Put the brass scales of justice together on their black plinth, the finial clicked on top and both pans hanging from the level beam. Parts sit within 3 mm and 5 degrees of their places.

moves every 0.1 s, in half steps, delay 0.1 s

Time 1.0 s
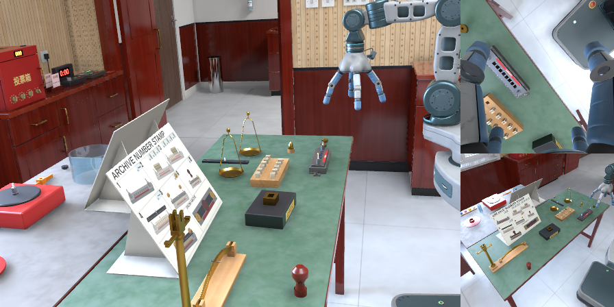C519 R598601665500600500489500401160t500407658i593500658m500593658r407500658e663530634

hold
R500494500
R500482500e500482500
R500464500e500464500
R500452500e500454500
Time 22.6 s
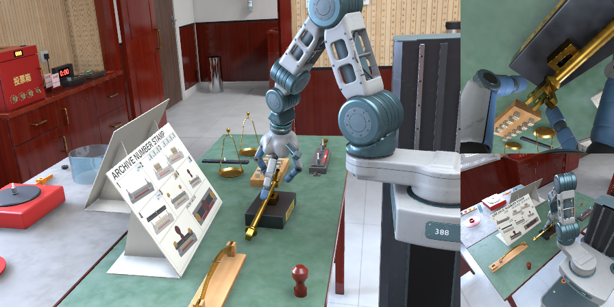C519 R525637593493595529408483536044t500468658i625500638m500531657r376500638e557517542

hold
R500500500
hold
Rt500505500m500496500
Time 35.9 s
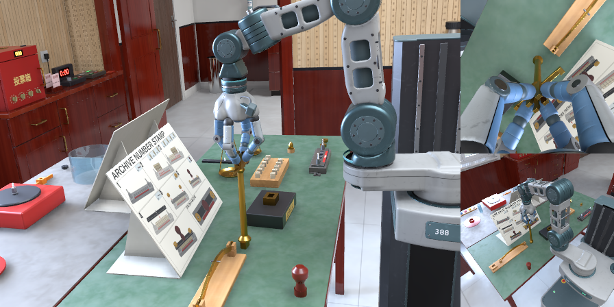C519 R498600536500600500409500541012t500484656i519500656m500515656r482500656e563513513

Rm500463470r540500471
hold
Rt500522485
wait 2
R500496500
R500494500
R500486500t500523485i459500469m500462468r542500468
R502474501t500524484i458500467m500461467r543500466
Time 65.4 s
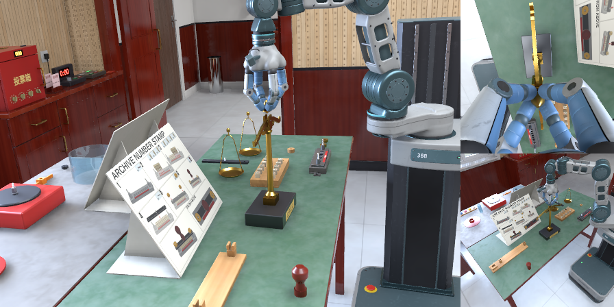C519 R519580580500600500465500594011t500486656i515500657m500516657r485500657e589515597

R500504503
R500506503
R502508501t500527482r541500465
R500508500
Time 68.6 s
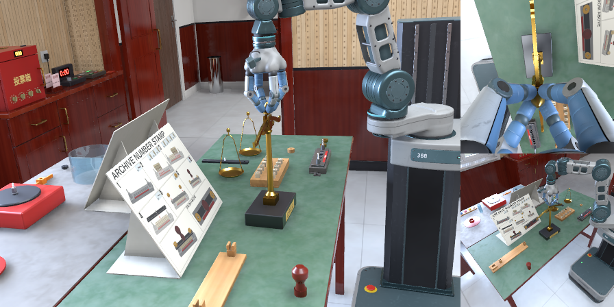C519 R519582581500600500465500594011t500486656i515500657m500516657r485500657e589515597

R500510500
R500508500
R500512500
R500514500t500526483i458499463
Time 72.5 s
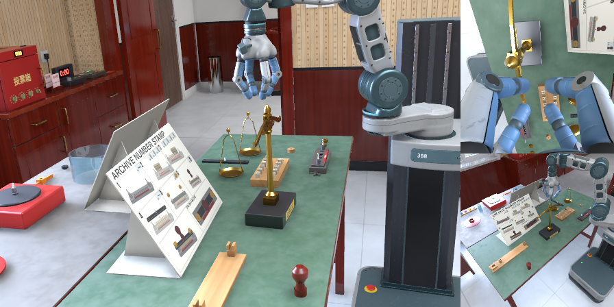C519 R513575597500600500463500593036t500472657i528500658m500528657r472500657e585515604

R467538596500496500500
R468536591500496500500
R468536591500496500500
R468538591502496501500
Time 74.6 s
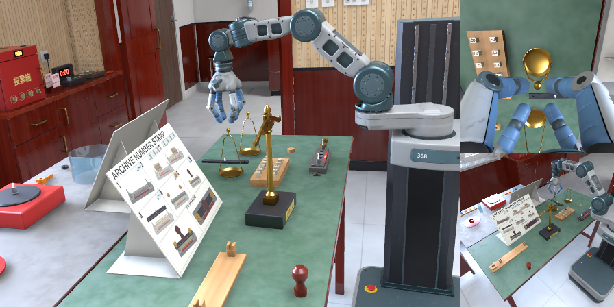C519 R489610665500600500453500588036t500472657i528500658m500528658r472500657e556535640

R502518501
R502532501
R499540502t500503500i496500500m500496500r503500500
R500538500t500511500i488500500m500488500r511500500
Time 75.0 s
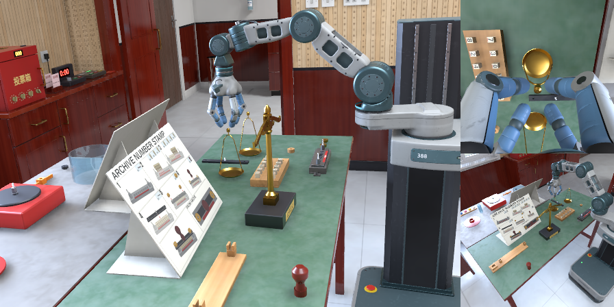C519 R490615666500600500453500588036t500473657i528500658m500528657r472500657e556536640

R500528500t500511500i488500500m500488500r511500500
R500516500t500512500i488500500m500488500r512500500
Rt500502499i496500498m500496498r503500498
Rt500502500i497500500m500497500r502500500
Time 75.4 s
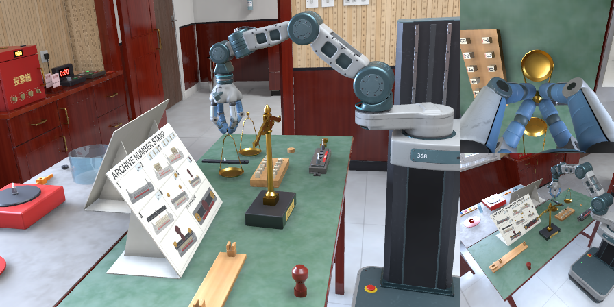C519 R489620666500600500453500588010t500485657i515500658m500515658r485500657e555537641

Rt500502499i496500498m500496498r503500499
Rt500507498i490500496m500490496r509500497
Rt500510495i485500492m500486492r514500493
Rt500508496i487500493m500487493r512500494
Rt500506497i490500495m500490495r509500495
hold
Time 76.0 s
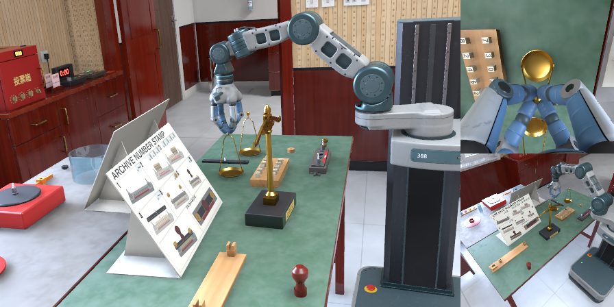C519 R489620666500600500453500588007t500487657i513500657m500513657r487500657e555537641

hold
R500492500
R500482500
R500464500
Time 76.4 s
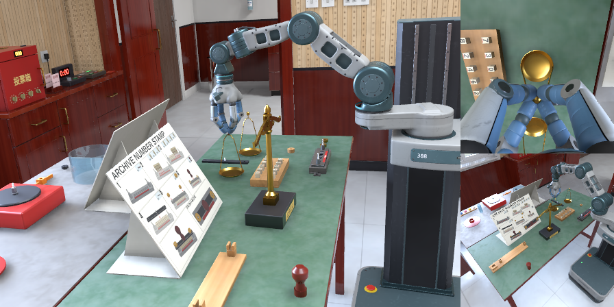C519 R489620666500600500453500588007t500487657i513500657m500513657r486500657e555537641

R501450498
R499436494
R498428486t500507496i488500493m500488493r511500494
R493432470t500508496i487500493m500486493r513500494
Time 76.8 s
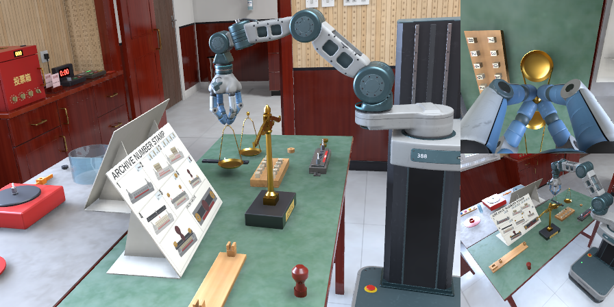C519 R489610665500600500453500588007t500487657i513500657m500513657r486500657e556535640

R490442450500502497500t500509495i486500492m500486492r513500493
R485454428
R482464411
R481470400e492498458
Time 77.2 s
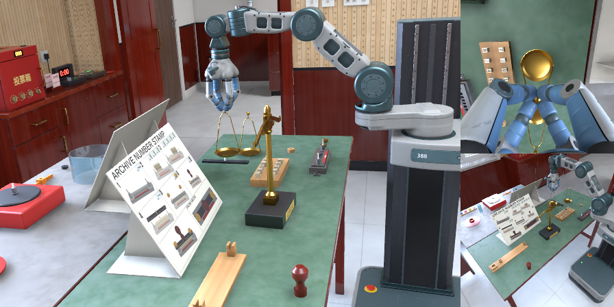C519 R487597656501600500454500589007t500487656i513500657m500513657r487500657e556534635

R481472397e491502463
R485478398500502500500e493502470
R492484398e497498455
R502488398e501496420
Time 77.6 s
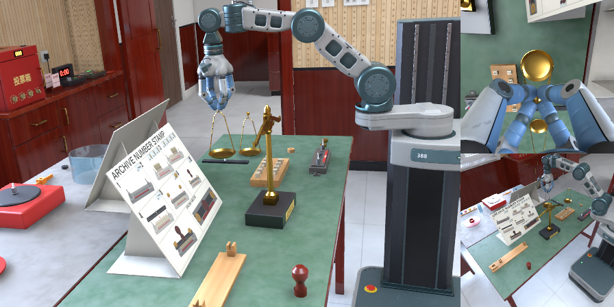C519 R483591634501600500454500589007t500487656i513500657m500513657r487500657e554534627

R510490392e505498398
R518494388500500500500e512498399
R526498394500502500500e519494409
R531502397500502500500e522492419
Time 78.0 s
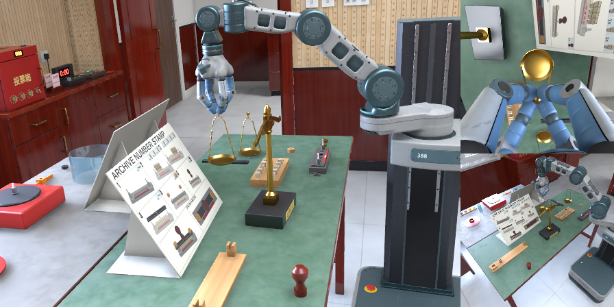C519 R484589611501600499455501589007t500487656i513500657m500513657r487500657e555534608

R533504392
R531504390
R531502393501502498500
R530500395
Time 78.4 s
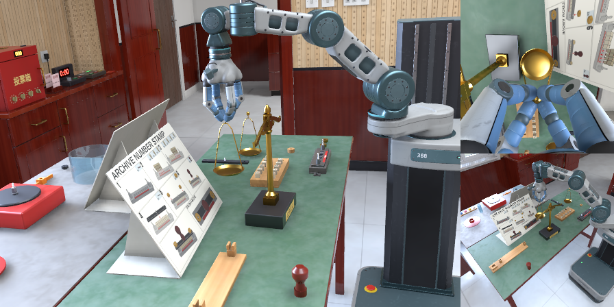C519 R490589588500600499455501590007t500487656i513500657m500513657r487500656e559534591

R529500393
R527500392
R527500395
R527498399500502500500
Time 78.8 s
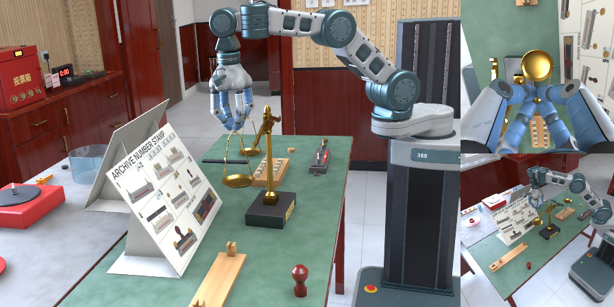C519 R497589565501600500456501590007t500487656i513500657m500513657r487500656e564533580

R526498407
R523498430
R521496453
R516496479
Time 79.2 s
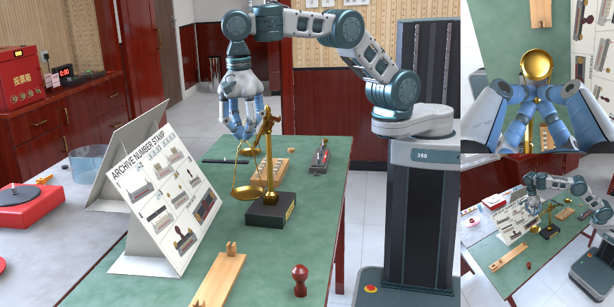C519 R502589546501600500457500590007t500487656i513500657m500513657r487500656e567533573

R513498500
R510500510
R508502509
R507500508500500500500
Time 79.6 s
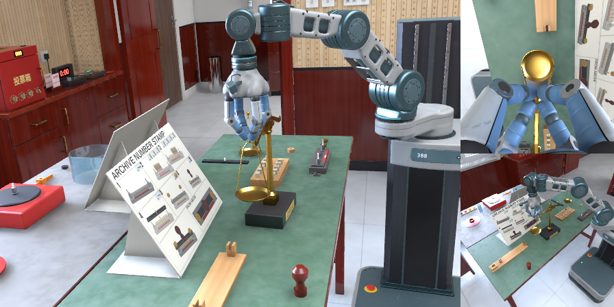C519 R505589544501600499457501590007t500487656i513500657m500513657r487500656e569533569

R504500505
hold
Rt500508496r514501492
hold
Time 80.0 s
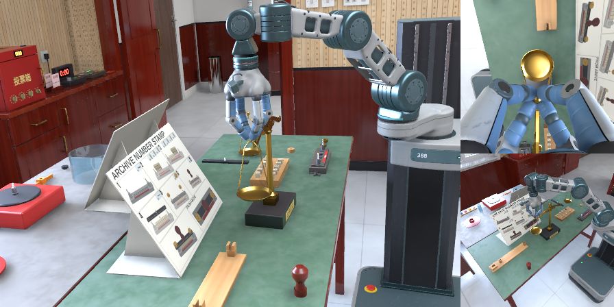C519 R506589545501600499457501590007t500487656i513500657m500513657r487500656e570533568

R502500507500502500500
R505502516
R509504524
R513504530
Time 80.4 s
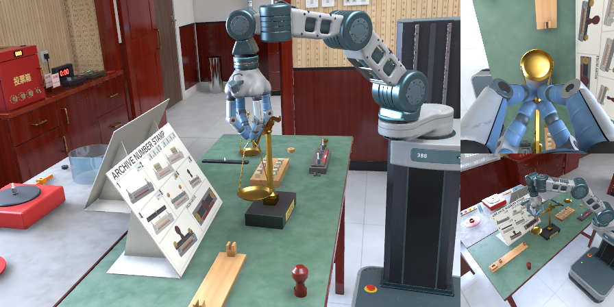C519 R506589547501600499458501591007t500487657i513500657m500513657r487500656e570534568

R512508527
R510512520
R506518512
R504520505
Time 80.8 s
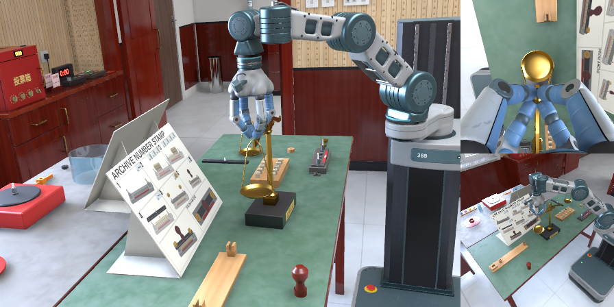C519 R508591552501600499458502591007t500487657i513500657m500513657r487500656e571535566

R502516501
R502510501
R500506503
hold
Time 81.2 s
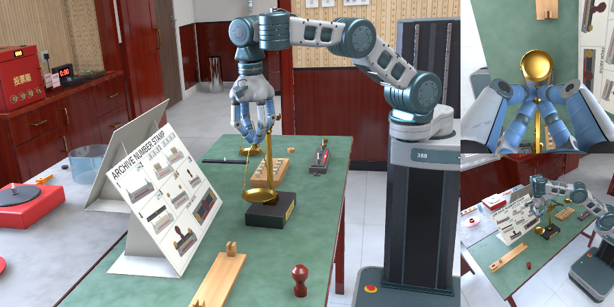C519 R509594553501600499458501591007t500487657i513500657m500513657r487500656e571538564

hold
hold
R500500500500502500500t500507497i489501494m501489494r511501494
Rt500503499i496500498m500496498r504500498
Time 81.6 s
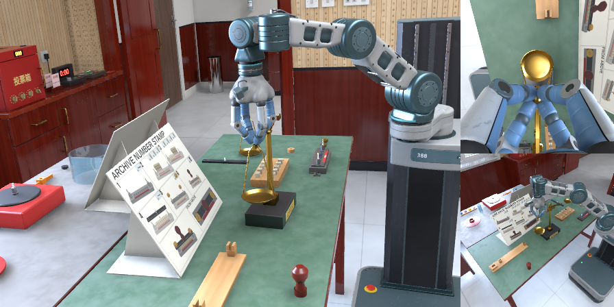C519 R509594553501600499458501591007t500487657i513500657m500513657r487500656e571538564

Rt500499500i501500500m500501500r499500500
Rt500497500i503500500m500503500r497500500
Rt500495500i505500500m500505500r495500500
Rt500487500i514500500m500513500r487500500
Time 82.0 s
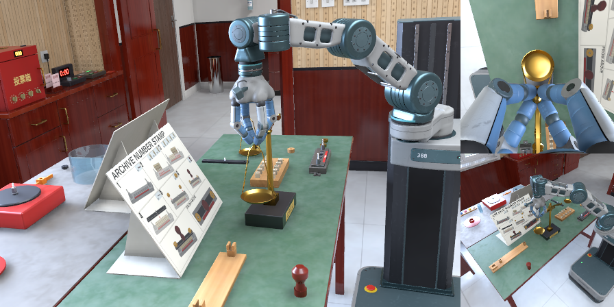C519 R509594553501600499459501591011t500485657i515500657m500515657r485500657e571538563

Rt500489500i512500500r489500500
hold
Ri503500500
hold
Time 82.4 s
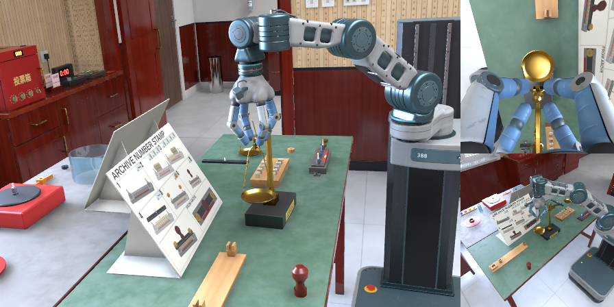C519 R509594553501600499459501591034t500473657i526500657m500526657r474500657e571538563

R500498500r499500500
R500492500r500500501
R500482500
R499466502
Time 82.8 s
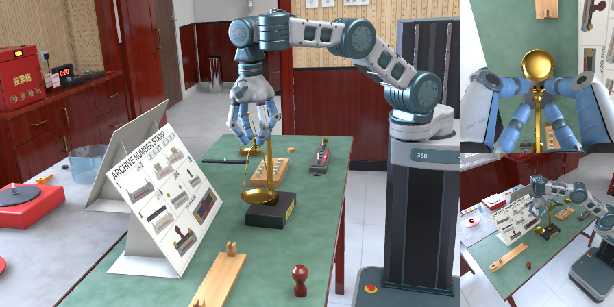C519 R509594553501600499459501591036t500473657i527500657m500528657r472500657e571538564

R498452506
R489448521500500503500
R478450539501500506500
R467462560500498507500
